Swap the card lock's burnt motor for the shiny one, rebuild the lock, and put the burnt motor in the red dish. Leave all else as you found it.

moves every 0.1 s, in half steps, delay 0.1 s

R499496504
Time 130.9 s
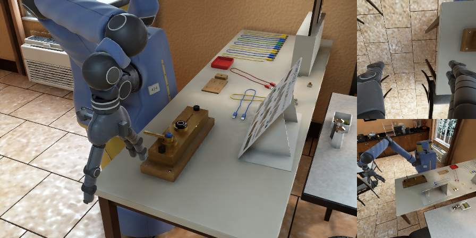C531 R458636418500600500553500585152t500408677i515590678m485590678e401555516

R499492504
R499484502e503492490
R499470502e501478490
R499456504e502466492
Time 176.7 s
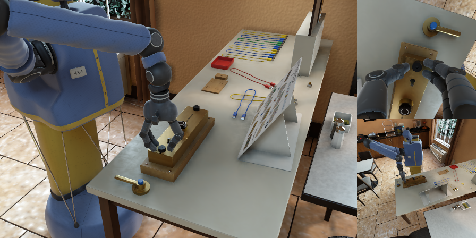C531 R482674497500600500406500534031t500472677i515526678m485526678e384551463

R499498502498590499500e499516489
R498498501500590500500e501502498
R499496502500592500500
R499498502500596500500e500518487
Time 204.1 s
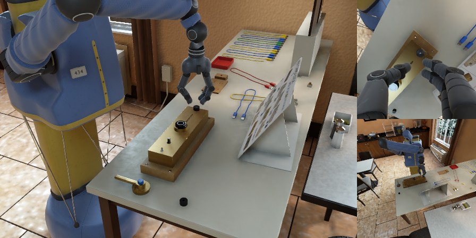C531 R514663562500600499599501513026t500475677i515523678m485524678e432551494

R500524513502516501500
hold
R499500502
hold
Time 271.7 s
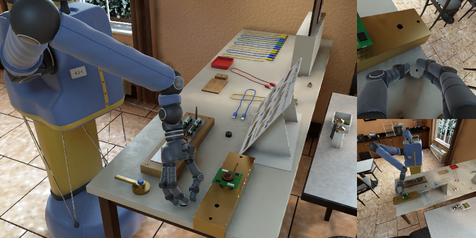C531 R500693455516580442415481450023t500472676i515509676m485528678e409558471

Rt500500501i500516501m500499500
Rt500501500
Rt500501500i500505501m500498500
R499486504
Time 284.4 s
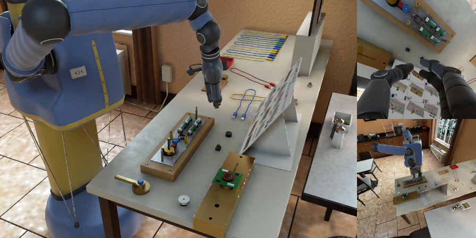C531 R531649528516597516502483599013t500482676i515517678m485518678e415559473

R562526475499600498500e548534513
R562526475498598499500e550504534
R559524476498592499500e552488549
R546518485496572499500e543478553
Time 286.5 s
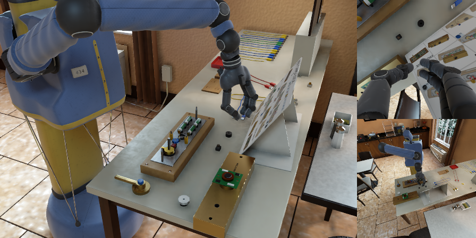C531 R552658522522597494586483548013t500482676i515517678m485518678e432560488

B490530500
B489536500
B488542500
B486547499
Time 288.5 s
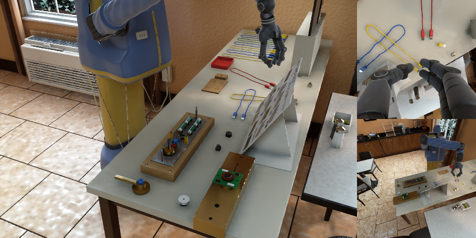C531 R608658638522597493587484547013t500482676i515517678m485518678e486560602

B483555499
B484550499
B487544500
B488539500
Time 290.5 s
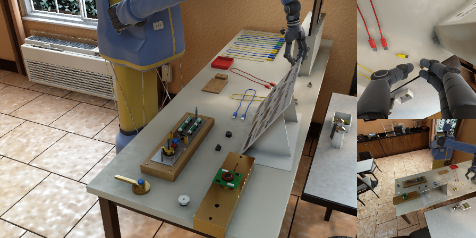C531 R646671665521598494587484547013t500482676i515517678m485518678e519570649

R571542465e557556538
R564540469e553556539
R551530476e540548533
R535520481e532538526
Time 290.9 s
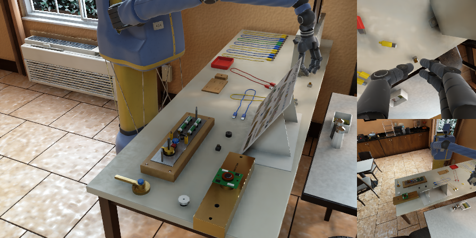C531 R660680657521598494587484547013t500482676i515517678m485518678e531580658

R517508493e518522516
hold
hold
hold
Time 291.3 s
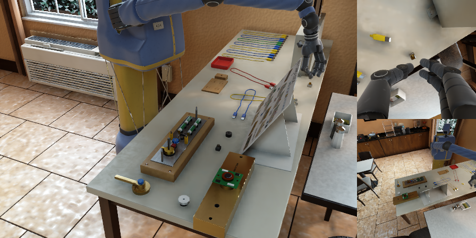C531 R664682655522597493587484547013t500482676i515517678m485518678e535584661

R496510499500490500500
R491522495500484500500
R491528495501488498500
R494524498
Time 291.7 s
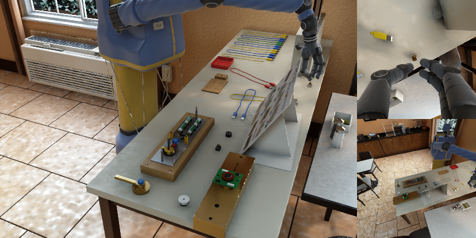C531 R663686654522597495583484554013t500482676i515517678m485518678e534585659

R498514501
hold
hold
hold
hold
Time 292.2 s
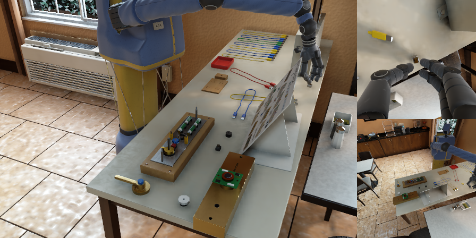C531 R662689654523597495582483554013t500482676i515517678m485518678e533587657

R499508502t500501500i500499500
R499518502t500504499i500497499m500497499
R499520502t500501500i500499500m500499500
R499512502t500503499i500497499m500497499
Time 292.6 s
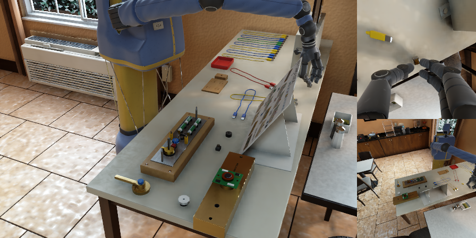C531 R662691654523597495582483554010t500484676i515516678m485517678e533588656

R499504504t500500501i500499501m500498501
Rt500501500i500499500m500499500
Rt500502501i500498501m500499501
Rt500505500i500495500m500495500
Ri500495500
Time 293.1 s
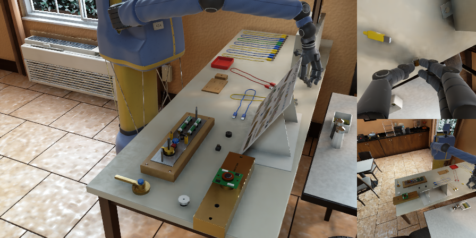C531 R662693654523597495582483554007t500485676i515515678m485515678e534589656

Rt500505500i500494500m500495500
Rt500504500i500500499m500495500
Rt500503498i500497498m500499499
Rt500503498i500495498m500499499
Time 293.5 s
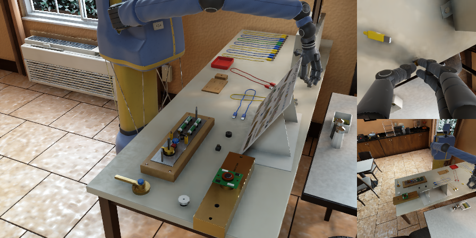C531 R662692654523597495582483554000t500489677i515512679m485509678e534589656

Rt500504498i500493498m500498499
hold
hold
R499498502
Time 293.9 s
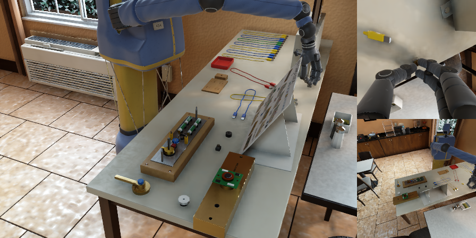C531 R662693654523597495582483554000t500490676i515512679m485507677e534589656

hold
R499496502
hold
hold
hold
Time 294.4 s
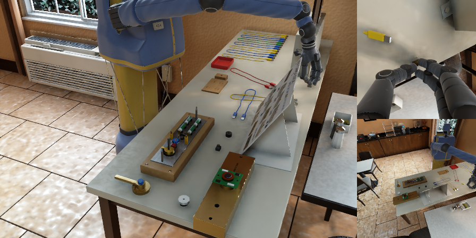C531 R662692654523597495582483554000t500490676i515512679m485506677e534589656

R499496504
hold
R499496502
R499496502
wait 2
R499496502
hold
R499496502
R499494502
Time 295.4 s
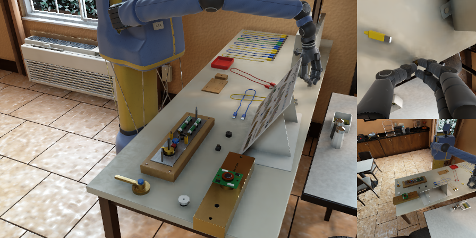C531 R662692654523597495582483554000t500490676i515512679m485506677e534589656

R499490504
R499484504
R499480502
hold
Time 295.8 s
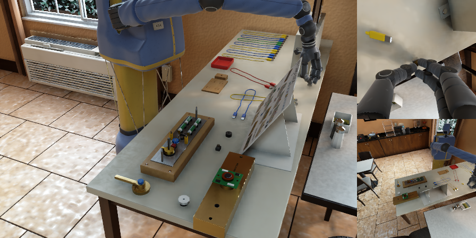C531 R662690654523597495582483554000t500490676i515512679m485506677e533588656

R499494502
hold
hold
R499476502500492500500e507490512
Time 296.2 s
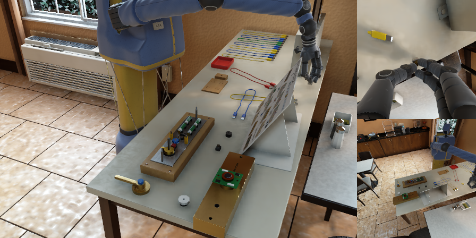C531 R662689654523597495582483554000t500490676i515512679m485506677e533587656

R497456503500482500500
R480444511500466500500
R461450519500452500500
R437458527502444501500
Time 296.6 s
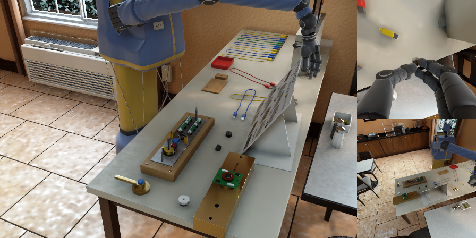C531 R660680655523597499571484569000t500490676i515512679m485506677e530581656

R419472538502442501500e439452454
R412478542502440501500
R411478544503442503500
R411480544503440503500
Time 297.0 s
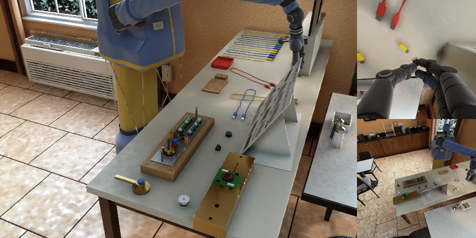C531 R643675663522597509535484592000t500490676i515512679m485506677e517570646

R414482543503440503500e450462479
R412480542503440503500e454460486
R413478545503442503500e457460491
R413480545501440502500
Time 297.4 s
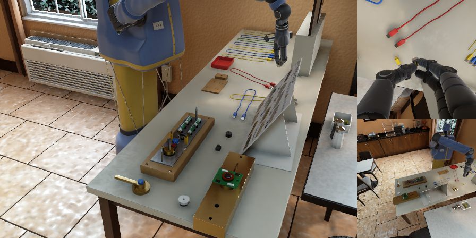C531 R624671672515597518493483598000t500490676i515512679m485506677e504560641

R414480543501440502500
R416480543503442503500
R419482540503446505500t500503499i500493497e473460513
R436486531501456504500
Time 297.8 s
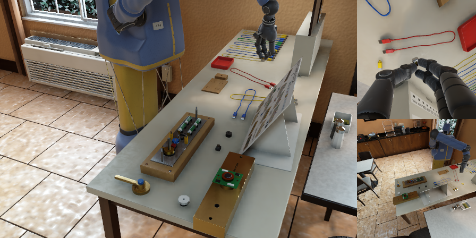C531 R605667681506597523452482586000t500490676i515512679m485506677e494551640

R457488525501468502500
R477494514501484502500
hold
hold
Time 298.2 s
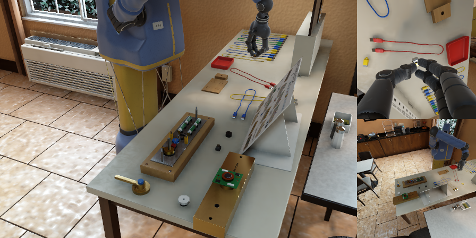C531 R597665685500597524437482575000t500490676i515512679m485506677e490545643

hold
hold
hold
B500499500
B501495500
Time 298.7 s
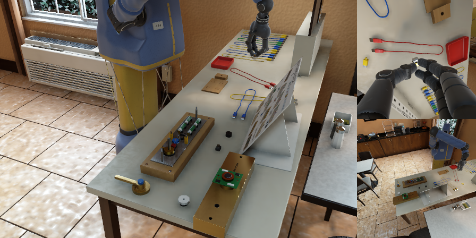C531 R597665685499597524437481575000t500490676i515512679m485506677e491545643

B503490500
B506484500
B508477501
R499498502 B509471501
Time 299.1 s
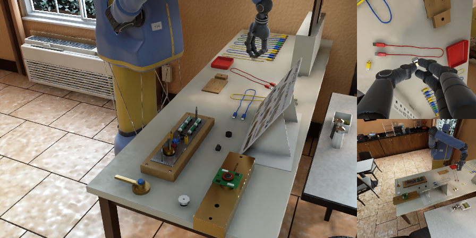C531 R595665680499597524437481575000t500490676i515512679m485506677e489545639

B510466500
B512462500
B514457501
B515452501
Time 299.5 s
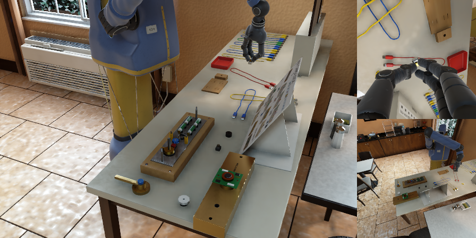C531 R588665666499597524437481575000t500490676i515512679m485506677e483545626

B516448501
B517445500
B518442500
B519439501
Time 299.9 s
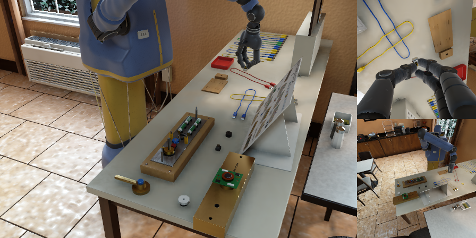C531 R578665645499597524437481575000t500490676i515512679m485506677e473545605

B520437501
B520435501
B520434501
B521433501
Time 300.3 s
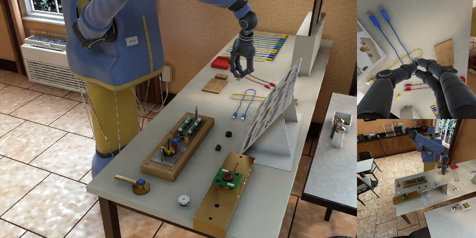C531 R566665619499597524437481575000t500490676i515512679m485506677e461545580

B521433501
B521434501
B520435501
B520436500
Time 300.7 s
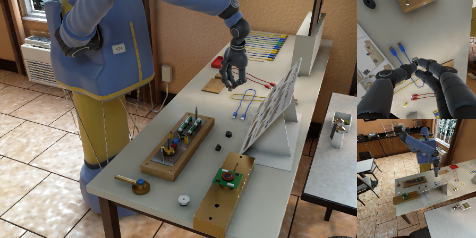C531 R553665593499597524436481575000t500490676i515512679m485506677e449545553

B519439500
B518442501
B518444501
B516448501
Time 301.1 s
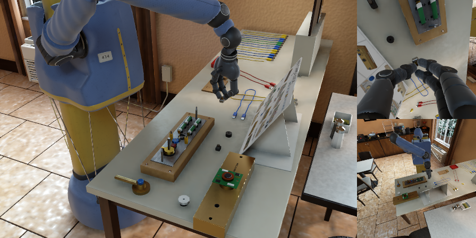C531 R543665571499597524436481575000t500490676i515512679m485506677e437545528

B515452500
B514456500
B512461501
B510466501
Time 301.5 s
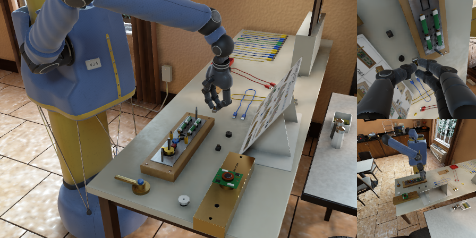C531 R532665549499597524436481575000t500490676i515512679m485506677e428545508

B509471500
B507477500
B506482500
B504488500
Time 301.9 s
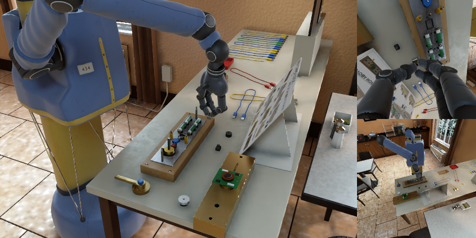C531 R527665538499597524436481575000t500490676i515512679m485506677e422545496

B502494500
hold
hold
hold
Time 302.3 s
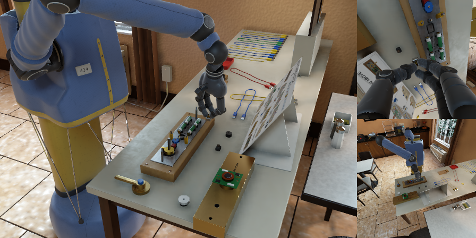C531 R526665536499597524436481575000t500490676i515512679m485506677e421545492

hold
R477502499
R451508496
R425512492498502499500
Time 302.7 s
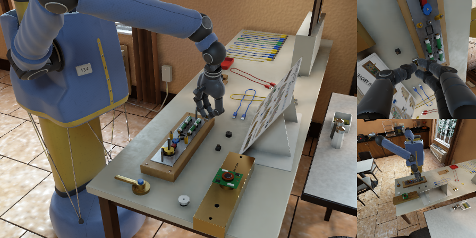C531 R523666536499597524436481575000t500490676i515512679m485506677e419544491

R409516491500504500500
R407518490500504500500e432502456
R419520492
R452522498
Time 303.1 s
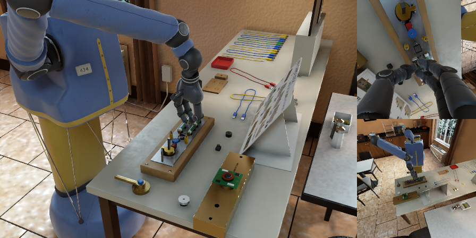C531 R505670533501597523438482576000t500490676i515512679m485506677e405544482

R481528501
R498530501
R499524502
R499512502
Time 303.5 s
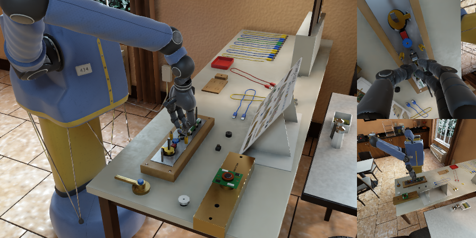C531 R500676533500597524438482576000t500490676i515512679m485506677e402547479

hold
hold
hold
hold
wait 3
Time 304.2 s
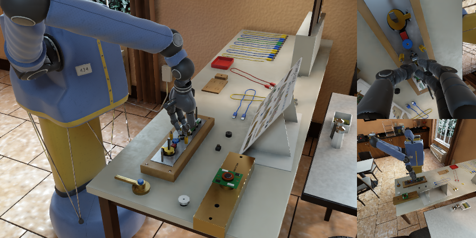C531 R500677533500597524438482576000t500490676i515512679m485506677e403548478

hold
R501500504492500498500
R500502506485500493500
R497502510483498493500
R497502510483498493500e511476526
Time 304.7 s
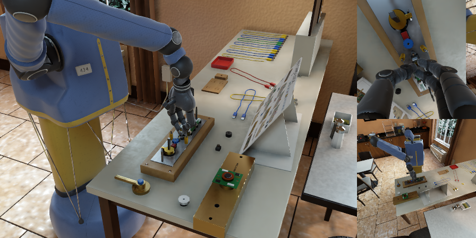C531 R500678533503598517437488577000t500490676i515512679m485506677e404546480

R498504508483498495500e514476529
R498502508483498495500
R498504508481498492500
R497504510483498493500
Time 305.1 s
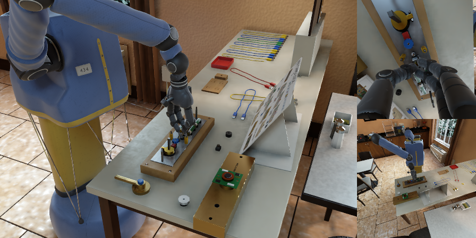C531 R500679534507600505436501577000t500490676i515512679m485506677e406541486

R500504508
R501506504496500499500
R501504504501500498500
R500500506
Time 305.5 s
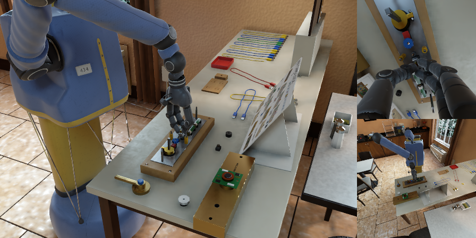C531 R500681535509600499435507576000t500490676i515512679m485506677e409539489

R498496506502500499500
R496496505504500501500
R499498502506500506500
R504500499509502511500
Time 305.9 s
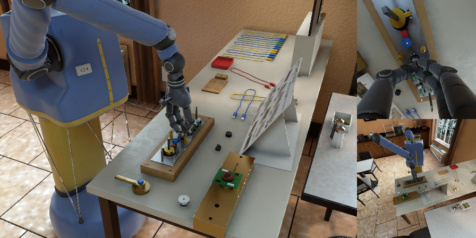C531 R500681535509600502435505576000t500490676i515511679m485506677e408540488

R506502500510504516500
R506500500510504516500
R504500499509502513500
R502498499509502511500e512512495
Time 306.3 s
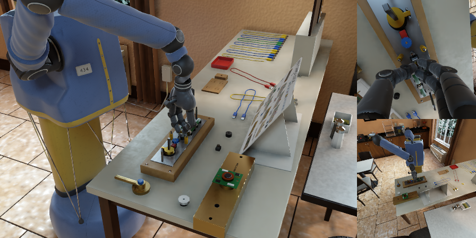C531 R501681535499600509437492577000t500490677i515511678m485506677e411543487

R502498499513502504500
R499500498516500496500
R497500495515500492500
R499498498515500492500
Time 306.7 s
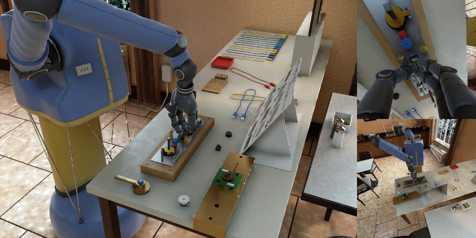C531 R501682534498598519438484577000t500490677i515511678m485506677e409547482

R499498498517500493500
R499500498517500493500
R499500498517500493500
R499500498515500492500
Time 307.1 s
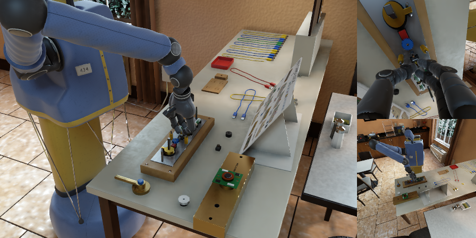C531 R501682533503595530437479574000t500490677i515511678m485506677e402553473

R497502497510500495500e475524473
R498502499505500497500
R499500502502500499500
hold
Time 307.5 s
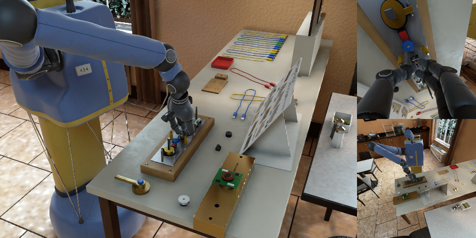C531 R500682533506593536436476573000t500490676i515511678m485506677e397558468

Rt500502499i500494498m500501500
Rt500503499
R499500502t500502499i500495498m500501500
Rt500501500i500498499m500499500
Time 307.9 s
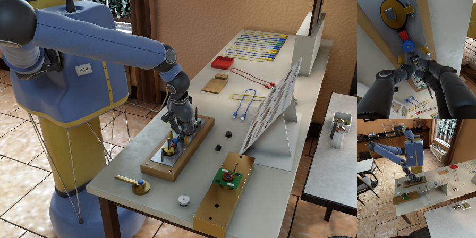C531 R500682532506593537436476573000t500490676i515511679m485507677e396558468

Rt500499500i500501500m500501500
Rt500497500i500502500m500502500
Rt500496500i500503500m500504500
Rt500494500i500504499m500505500
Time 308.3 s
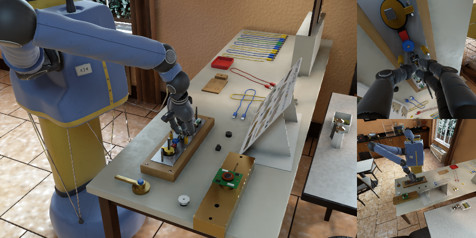C531 R500682533506593537436476573000t500490676i515514679m485508677e396558468

Rt500490501i500506499m500508501
Rt500488502i500503500
Rt500488502i500501500m500505501
Rt500489502
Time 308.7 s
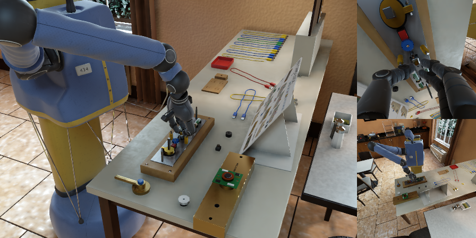C531 R500682533506593536435476573009t500485675i515518678m485516678e396558468

Rt500489502
R501494498495500503500
R500488500488498505500t500492502
R501484504481496507500
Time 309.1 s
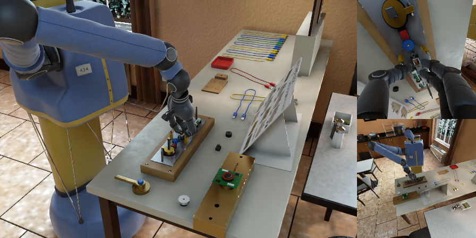C531 R501682532505594534435478573019t500476677i515518678m485517678e397557469

R500484508479494506500t500499501
R500488508484496504500t500504500
R499494504493498502500t500506499
Rt500506499
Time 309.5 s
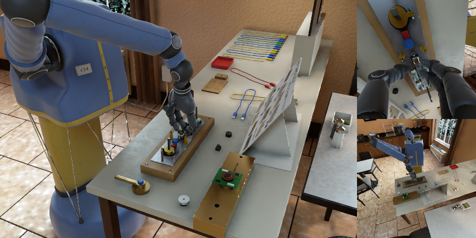C531 R500679533501597523434484573019t500476678i515518678m485517678e403549477

hold
R501498504
hold
R500498506
